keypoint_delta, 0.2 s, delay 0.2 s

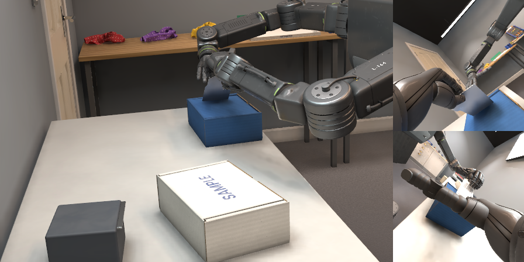R 29 392 1692, 0 94 -35, -1 -35 -94, 81, tips 103 1 27, 22 121 81, 4 129 86, -15 122 82, -32 104 71. L 44 313 1514, -16 67 72, 14 74 -66, 0, tips 13 -34 104, 17 -43 105, 4 -45 104, -11 -42 101, -23 -41 92. Base. Camera 1270, -2 29 96, 100 7 0

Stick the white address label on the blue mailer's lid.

R500500500t499500500i500501498l500500499 L503523480504508491503510493t500495498i500506497m500502498r500500500l500500500 B500500500
